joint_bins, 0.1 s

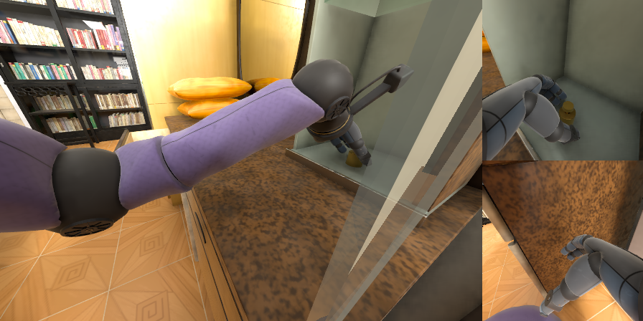R joints -15 41 -31 113 52 -7 20, 292 -140 460, -8 74 -66, 100 6 -5, 83, tips 17 -11 104, 26 92 107, 7 92 107. L joints 62 1 -53 91 6 -68 91, 651 -99 701, 18 -66 -73, -97 -26 0, 55, tips 16 -5 106, 26 -75 107, 7 -75 107. Torso joints 100. Head 18 26. Camera 288 27 831, 85 28 -44, 31 -95 0

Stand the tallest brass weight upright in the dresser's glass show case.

128 128 128 128 128 128 128 255 128 128 128 128 128 128 128 128 128 128 137 129 144 133 120 129 255 128 128 128 128 128 128 128 128 128 128 128 128
